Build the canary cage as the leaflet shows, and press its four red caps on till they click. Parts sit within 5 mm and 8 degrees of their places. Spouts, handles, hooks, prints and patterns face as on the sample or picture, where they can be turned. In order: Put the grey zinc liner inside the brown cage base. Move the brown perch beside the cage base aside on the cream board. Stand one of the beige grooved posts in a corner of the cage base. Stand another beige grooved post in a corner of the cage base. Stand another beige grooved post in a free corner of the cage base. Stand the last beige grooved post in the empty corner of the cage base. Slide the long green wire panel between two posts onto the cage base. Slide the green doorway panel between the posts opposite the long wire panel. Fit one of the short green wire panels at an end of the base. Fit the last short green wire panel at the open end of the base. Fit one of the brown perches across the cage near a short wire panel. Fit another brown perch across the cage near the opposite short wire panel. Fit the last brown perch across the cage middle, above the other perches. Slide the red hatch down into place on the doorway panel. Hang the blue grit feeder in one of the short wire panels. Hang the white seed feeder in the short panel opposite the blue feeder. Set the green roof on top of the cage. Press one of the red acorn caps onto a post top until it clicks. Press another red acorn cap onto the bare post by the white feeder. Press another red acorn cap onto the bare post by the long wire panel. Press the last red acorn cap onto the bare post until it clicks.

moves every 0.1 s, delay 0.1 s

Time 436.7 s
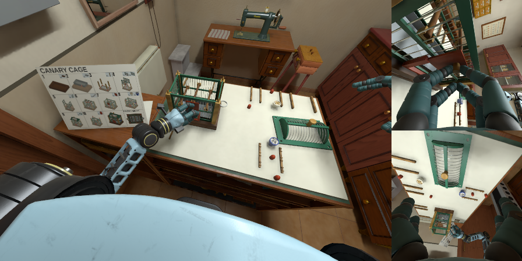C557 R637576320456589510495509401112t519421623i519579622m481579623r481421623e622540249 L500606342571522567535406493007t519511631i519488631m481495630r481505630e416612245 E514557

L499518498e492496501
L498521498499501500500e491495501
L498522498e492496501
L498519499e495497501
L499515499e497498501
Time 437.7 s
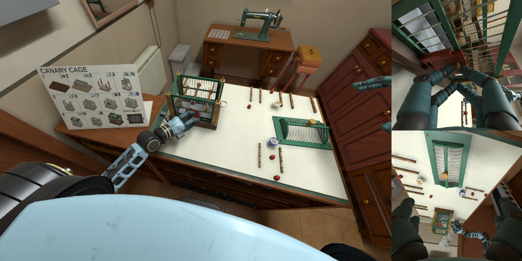C557 R637576320456589510495509401112t519421623i519579622m481579623r481421623e622540249 L500616342572522566535406494007t519511631i519488631m481495630r481505630e413610245 E514557

hold
L498499499t500491497i500516493m500512494r500488494
L497499497t500497499i500506498m500504498r500496498
L493499494t500501500i500499500m500499500r500501500
L488500490t500503500i500497500m500497500r500503500
L479500482t500505500i500495500m500495500r500505500
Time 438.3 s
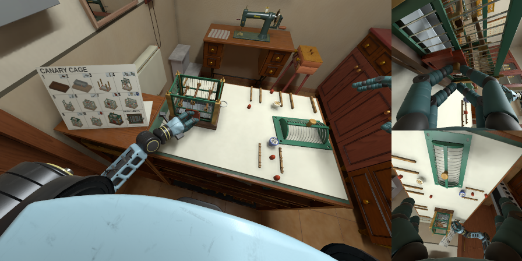C557 R637576320456589510495509401112t519421623i519579622m481579623r481421623e622540249 L499616341572522566535406494010t519513631i519486632m481493630r481507630e412610244 E514557

L473500477t500511499i500490499m500487500r500513500
L478500480t500508500i500493500r500512501
L486499488t500504500i500496500m500490501r500510501
hold
hold
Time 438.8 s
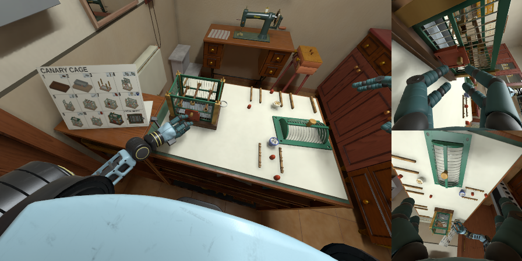C557 R637576320456589510495509401112t519421623i519579622m481579623r481421623e622540250 L491616335572522566534406494028t519522631i519478631m481481631r481519631e404603239 E514557

hold
Lr500501500
E498500
E482500
E454500
E427500
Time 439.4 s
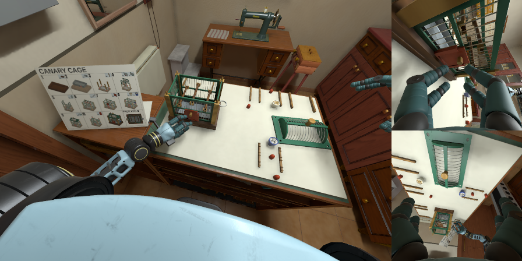C557 R635576322456589510497509400112t519421623i519579622m481579623r481421623e622540252 L489616334571522567535406494027t519521631i519478631m481479631r481521631e403602237 E513557

E415500
E426500
E453500
hold
hold
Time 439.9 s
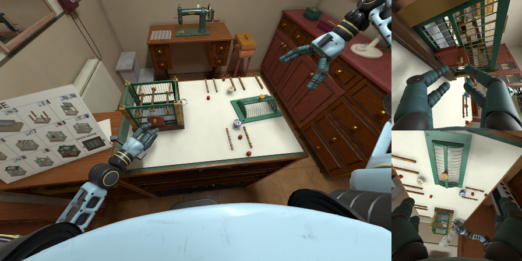C557 R594576365456589493533509406112t519421623i519579622m481579623r481421623e607540294 L454616323542522588534406507027t519521631i519478631m481479631r481521631e408602201 E492557

hold
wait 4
Rt500502502i500498502m500497502r500502501
Rt500507505i500493505m500493505r500507504
Rt500511507i500489507m500489507r500511507
Rt500511506i500489507m500489507r500511507
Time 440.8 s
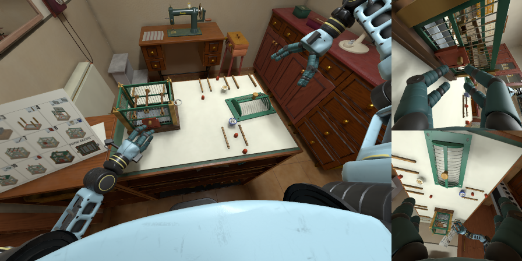C557 R591576367456589492536509407112t519423625i519577624m481577624r481423624e605540297 L451616322540522589534406508027t519521631i519478631m481479631r481521631e409602199 E490557

Ri500492505
hold
hold
hold
R494499498502493497500t500510500i500491500m500491500r500509500 L500481500
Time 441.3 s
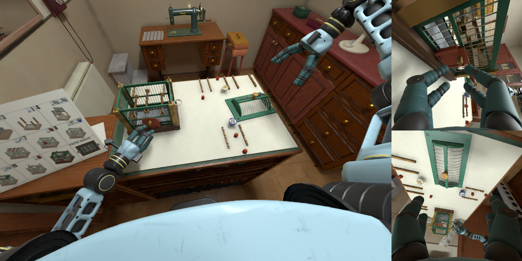C557 R591576367456589492536509407112t519434631i519566631m481566631r481434631e605540297 L451616322540522589534406508027t519521631i519478631m481479631r481521631e409602199 E490557

R488502497503486494500t500513500i500488500m500488500r500512500 L501462502499502499500e499504508
R480510495505477491500t500512500i500489500m500489500r500512500 L503440508497507499500e486503526
R475521493507470489500t500512500i500489500m500489500r500511500 L504430514494512500500e476504548
R471529490508466488500t500513501i500489500m500489500r500511500 L505429520492517503500e468501569
R470533488508463489500t500513500i500489500m500489500r500511500 L505436522490520506500e462491582
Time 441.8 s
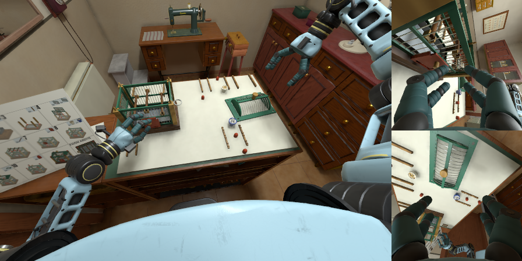C557 R585580366468594488558509419086t519450631i519553631m481553631r481448631e605540297 L453599325546525585534407509027t519521631i519478631m481479631r481521631e406604205 E490557

R470535486508462490500t500512500i500489500m500489500r500511500 L502446522488521510500
R470536484508462491500t500504500i500489500m500489500r500511500 L498455521486520514500
R469536482508461493500t500505500i500490500m500490500r500509500 L491461520485517519500
R468535480507461494500t500504500i500496500m500496500r500504500 L483464519485514523500
R468534479507461495500t500503500i500497500m500497500r500504500 L473465518484509528500
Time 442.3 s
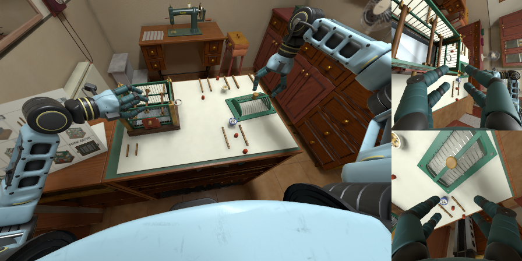C557 R574594360488598487592506461058t519463631i519537632m481537632r481463631e607543296 L453580334560549564552416515027t519521631i519478631m481479631r481521631e393596237 E490557

R467534477507461496500t500503499i500496499m500496499r500505499 L465464517483504532500
R467534475507461497500t500506499i500490498m500490498r500511498 L455461515482497535500e496435561
R466534473507461498500t500499500i500499500m500499500r500501500 L448457511482490536500e501433553
R466533472507461500500 L442454504483483534500e500430539
R467532472506463501500 L441453498485479531500e498431524
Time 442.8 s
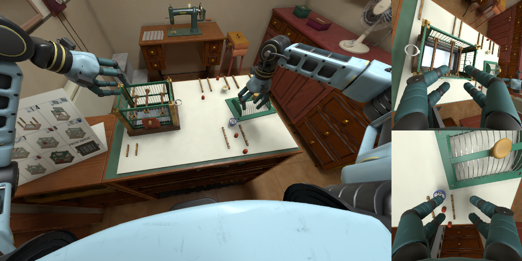C557 R561608352500600493599501514048t519468631i519532631m481532631r481469631e608547295 L437567340532583546582452531027t519521631i519478631m481479631r481521631e389573263 E490557

R473529476505470501500i500502500m500502500r500497500 L447457492488478525500e495436510
R480525481504478501500 L456464489492479518500e495449502
R487518487503486501500 L472476491495485511500e496468499
R492513491501492501500 L485487494e499483498
R496508495500496501500
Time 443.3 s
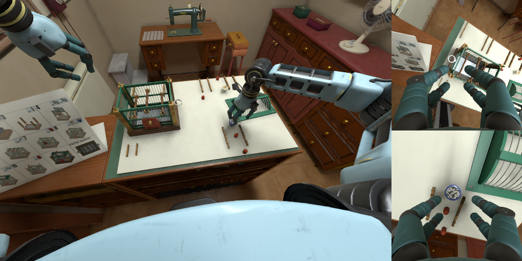C557 R552619344501600500588500547053t519465631i519535631m481535631r481465631e608550295 L419554338496593537580481557027t519521631i519478631m481479631r481521631e387551268 E490557

R498504497500498501500
hold
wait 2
R500500499
hold
R501501499 L501500500
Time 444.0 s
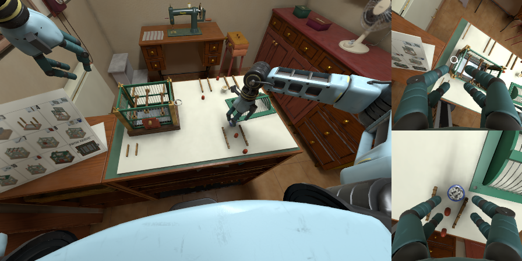C557 R551620343500600500587501550053t519465631i519535631m481535631r481465631e608551295 L418553337494593536579482558027t519521631i519478631m481479631r481521631e387549268 E490557

hold
R501500499
hold
hold
R499508498
R499517496501499500500
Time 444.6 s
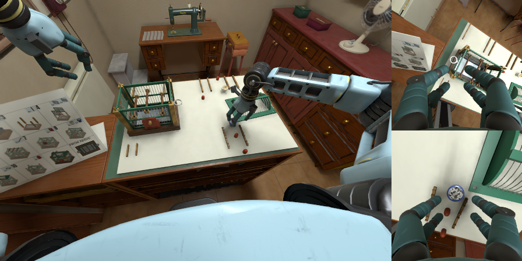C557 R551621343500600500587501550053t519465631i519535631m481535631r481465631e609551295 L418553338494593536579482558027t519521631i519478631m481479631r481521631e387549268 E490557

R499523496
R499522497
R500517498
R500511498
hold
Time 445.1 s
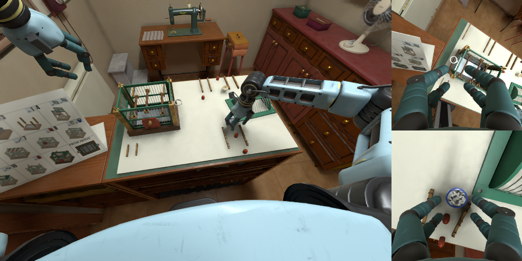C557 R551628343500600500586500550053t519465631i519535631m481535631r481465631e608553295 L418553338494593536579482558027t519521631i519478631m481479631r481521631e387549268 E490557

R500502499
hold
Rt500506500i500494500m500494500r500506500
Rt500512500i500488500m500488500r500512500
Rt500512500i500488500m500488500r500512500
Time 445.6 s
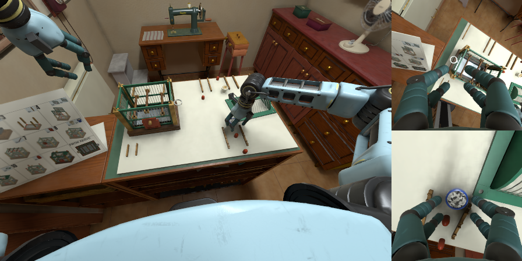C557 R551629343500600500586500550049t519468631i519533631m481533631r481467631e608554295 L418553338494593536579482558027t519521631i519478631m481479631r481521631e387549268 E490557

Rt500512500i500488500m500488500r500512500
Rt500502499i500496499m500496499r500503499
Rt500507497i500487496m500490497r500509497
Rt500513495i500478492m500484493r500516493
Rt500515495i500477491m500483493r500517493
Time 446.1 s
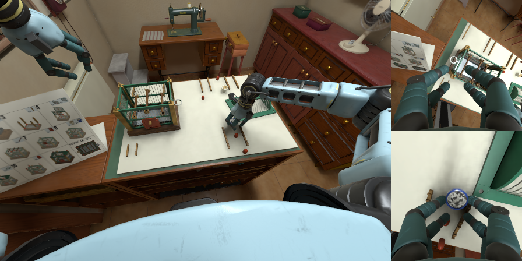C557 R551629343500600500586500550034t519475631i519526631m481518630r481481630e608554295 L418553338494593536579482558027t519521631i519478631m481479631r481521631e387549268 E490557

R500499499t500517495i500475491m500486494r500515494
R500494499m500493497r500508497
R500489499m500496499r500504499e500492501
R500481499e500492500
R500476499e502490499
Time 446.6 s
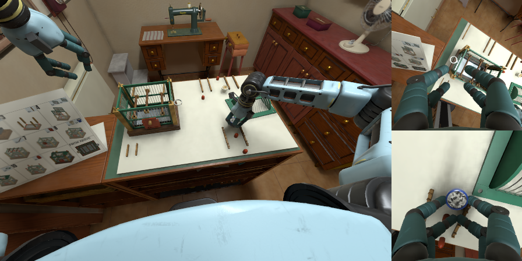C557 R551627343500600500586500550033t519476631i519525631m481506625r481493625e608553295 L418553338494593536579482558027t519521631i519478631m481479631r481521631e387549268 E490557

R500480498
hold
hold
R500498499
hold
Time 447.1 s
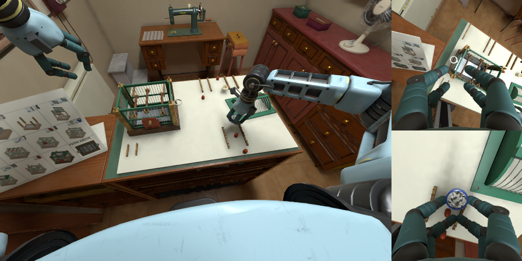C557 R551622343500600500586500550033t519476631i519525631m481506626r481493625e609550294 L418553338494593536579482558027t519521631i519478631m481479631r481521631e387549268 E490557

hold
R490489503498494500500
R479480507496487500500
R463474513493478500500
R451474517492470500500
R441474521492465501500
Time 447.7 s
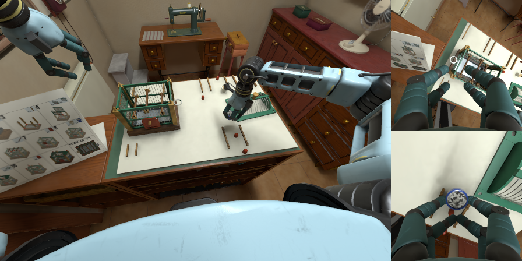C557 R541615346500600494575504566033t519476631i519525631m481506626r481493625e600548302 L418553338494593536579482558027t519521631i519478631m481479631r481521631e387549268 E490557

R436476522493463501500
R432476522496462501500
R430477521498462502500
R428476521502462502500
R428477520504463503500
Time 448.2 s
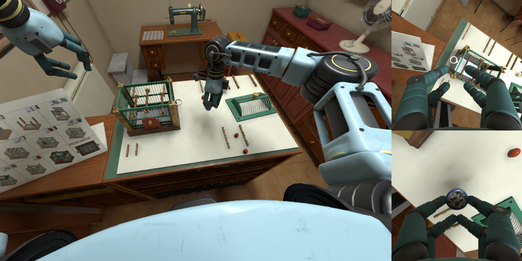C557 R518607354504599488537510592033t519476631i519525631m481506626r481493625e579547312 L418553337494593536579482558027t519521631i519478631m481479631r481521631e388549268 E490557

R429479518507464503500
R432483515509466503500
R444490511509473503500
R459497506507480502500
R474501504505488502500
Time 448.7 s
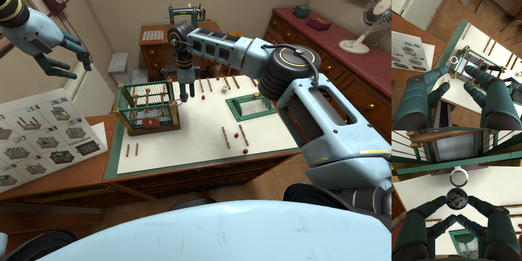C557 R492600361504600497493503600033t519476631i519525631m481506626r481493625e552545315 L418553337494593536579482558027t519521631i519478631m481479631r481521631e388549268 E490557

R485503502504492501500
R492502501
hold
R499500499501499501500
hold
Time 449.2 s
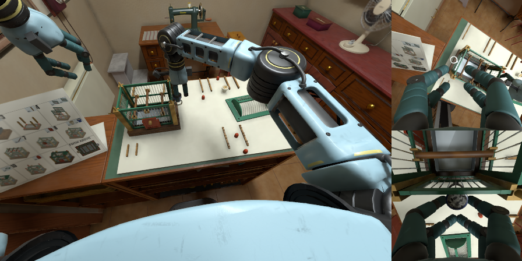C557 R486601363503600502484499599033t519476631i519525631m481506626r481493625e545545314 L418553337494593536579482558027t519521631i519478631m481479631r481521631e388549268 E490557

hold
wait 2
R502499499
R503499499
hold
R503499498
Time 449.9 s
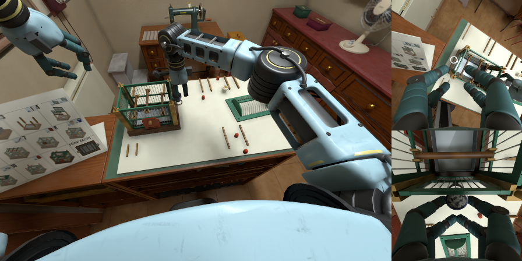C557 R486601363502600502483498599033t519476631i519525631m481506626r481493625e546545314 L418553337494593536579482558027t519521631i519478631m481479631r481521631e388549268 E490557

hold
hold
hold
R501499498498500502500
R501500498496500504500
hold
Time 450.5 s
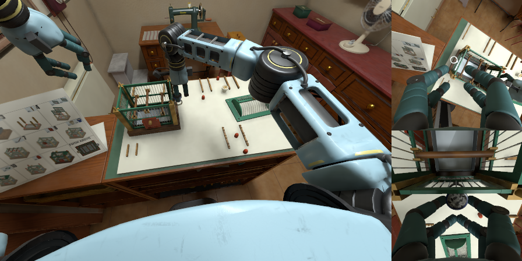C557 R486601362502600502483499599033t519476631i519525631m481506626r481493625e546545314 L418553337494593536579482558027t519521631i519478631m481479631r481521631e388549268 E490557

hold
hold
hold
hold
R501500498499500500500
R501501499498500501500
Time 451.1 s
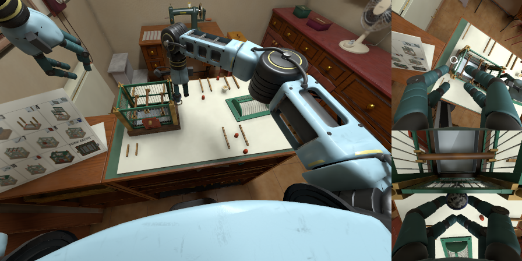C557 R486601362499600498483501599033t519476631i519525631m481506626r481493625e546546314 L418553337494593536579482558027t519521631i519478631m481479631r481521631e388549268 E490557

R501502499497500501500
hold
R501501498
R501502498
R501504498
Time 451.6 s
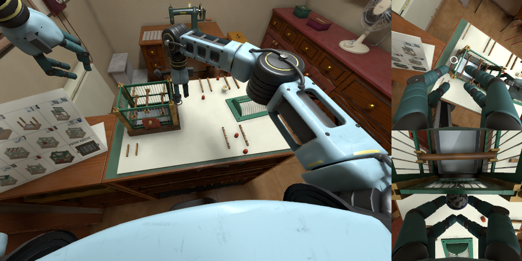C557 R486602362498600496483504599033t519476631i519525631m481506626r481493625e545547314 L418553337494593536579482558027t519521631i519478631m481479631r481521631e388549268 E490557

R502506499
R502505499
hold
hold
hold
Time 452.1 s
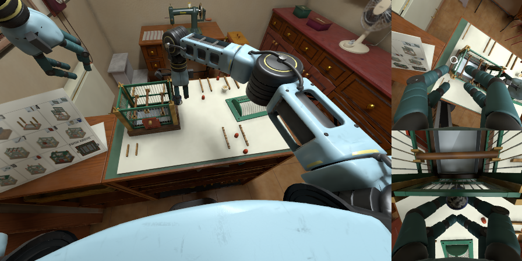C557 R486604362498600496483504599033t519476631i519525631m481506626r481493625e545548314 L418553337494593536579482558027t519521631i519478631m481479631r481521631e388549268 E490557

R501500498
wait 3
R502505499
R502510499
R502512499
R501510499
hold
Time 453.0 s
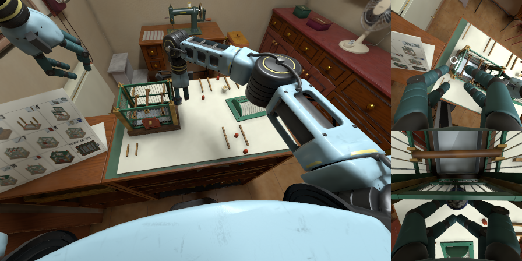C557 R486607362498600495483504598033t519476631i519525631m481506626r481493625e545549314 L418553337494593536579482558027t519521631i519478631m481479631r481521631e388549268 E490557

hold
hold
Ri500474490
hold
hold
R502500498
R502501498
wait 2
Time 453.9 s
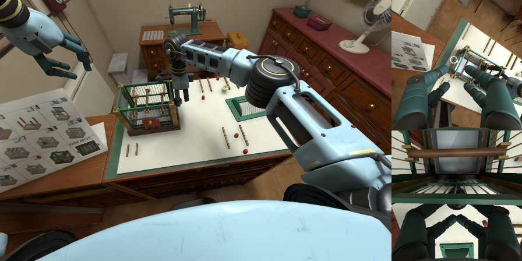C557 R486609362498600496483504599033t519476631i519525631m481506626r481493625e545550314 L418553337494593536579482558027t519521631i519478631m481479631r481521631e388549268 E490557

hold
R501501499
R501502499
hold
hold
